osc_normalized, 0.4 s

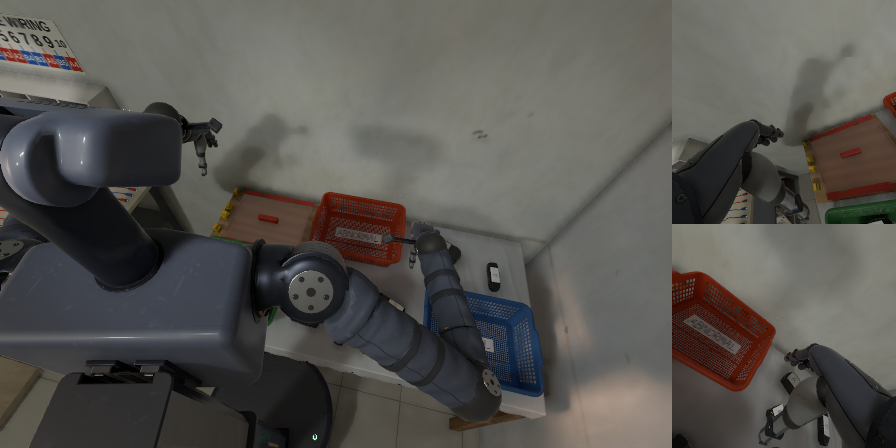R 368 -510 963, 7 -4 -100, 97 -24 8, 96, tips 15 -12 123, 21 106 124, 4 106 125, -13 107 122, -28 104 102. L 541 93 1167, 0 0 -100, -100 0 0, 96, tips 15 12 123, 21 -106 124, 4 -106 125, -13 -107 122, -28 -104 102. Base. Camera -150 -250 1780, 60 -2 -80, -1 -100 2

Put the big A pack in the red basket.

[-0.110, -0.040, -0.055, 0.055, 0.078, -0.121, -1.00, 0.000, 0.000, 0.000, 0.000, 0.000, 0.000, 0.000, 0.000, 0.000, 0.000, 0.000, 0.000, 0.000, 0.000, 0.000, 0.000, 0.000, 0.000, 0.000, 0.000, 0.000, -1.00, 0.000, 0.000, 0.000, 0.000, 0.000, 0.000, 0.000, 0.000, 0.000, 0.000, 0.000, 0.000, 0.000, 0.000, 0.000, 0.000, 0.000, 0.000]
